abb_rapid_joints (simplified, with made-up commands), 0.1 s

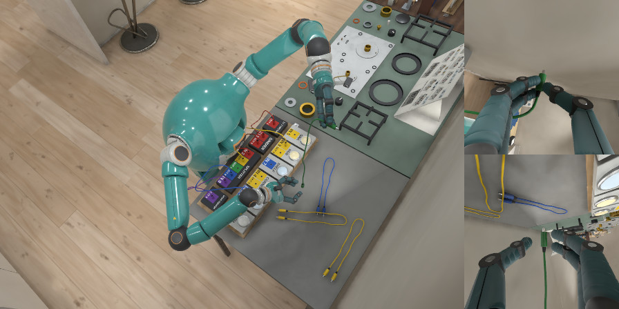R joints 68 64 -44 124 71 -43 -75, 494 -30 130, 41 75 -52, -87 50 4, 30, tips 0 -24 145, 12 23 147, -12 23 146. L joints 151 64 -85 76 -57 39 6, 562 6 636, 63 -75 -17, 12 -12 98, 3, tips 0 9 145, 12 -10 146, -12 -12 146. Torso joints 442. Base. Camera 778 -516 1475, -39 30 -87, 77 62 -13
T_ROB_R: MoveAbsJ [68.0,64.1,-43.6,124.0,71.0,-43.3,-74.6], v10, fine, tool0;
T_ROB_R: g_MoveTo 29.7;
T_ROB_R: Set_thumb [0.0,-23.9,145.5];
T_ROB_R: Set_index [11.5,22.8,146.6];
T_ROB_R: Set_middle [-11.5,22.8,146.4];
T_ROB_L: MoveAbsJ [151.1,63.7,-84.7,76.1,-57.4,39.3,6.3], v10, fine, tool0;
T_ROB_L: g_MoveTo 3.1;
T_ROB_L: Set_thumb [0.0,9.4,144.9];
T_ROB_L: Set_index [11.5,-9.9,146.1];
T_ROB_L: Set_middle [-11.5,-11.6,145.8];
Set_torso [442.2];
Set_base [0.0,0.0,0.0];

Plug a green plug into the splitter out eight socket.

T_ROB_R: MoveAbsJ [69.6,60.3,-44.4,121.1,70.2,-43.3,-73.7], v200, fine, tool0;
T_ROB_R: g_MoveTo 23.4;
T_ROB_R: Set_thumb [0.0,-19.9,144.5];
T_ROB_R: Set_index [11.5,19.8,145.6];
T_ROB_R: Set_middle [-11.5,19.8,145.4];
T_ROB_L: MoveAbsJ [151.1,63.7,-84.7,76.1,-57.4,39.3,6.4], v10, fine, tool0;
T_ROB_L: g_MoveTo 0.0;
T_ROB_L: Set_thumb [0.0,-4.7,137.9];
T_ROB_L: Set_index [11.5,2.6,140.8];
T_ROB_L: Set_middle [-11.5,1.1,140.0];
Set_base [0.1,0.0,0.0];
